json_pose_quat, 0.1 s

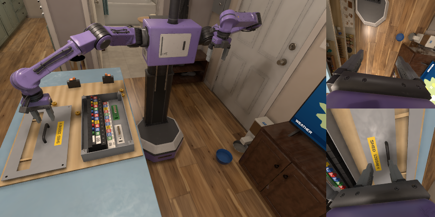R 424 -717 954, -1 1 -100, 1 -100 -1, 45. L 300 197 1135, 0 0 -100, 0 100 0, 94. Base. Camera 1115 -430 1562, -70 28 -66, 30 95 9
{"right": {"position": [0.424, -0.717, 0.954], "rotation": [0.006, -1.000, -0.003, 0.003], "gripper": 0.045}, "left": {"position": [0.300, 0.197, 1.135], "rotation": [0.001, -0.001, 1.000, -0.002], "gripper": 0.094}, "base": [0.000, 0.000, 0.000]}

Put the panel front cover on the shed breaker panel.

{"right": {"position": [0.419, -0.745, 0.937], "rotation": [0.002, -1.000, -0.003, 0.000]}, "left": {"position": [0.301, 0.197, 1.135], "rotation": [0.000, -0.001, 1.000, -0.001]}}
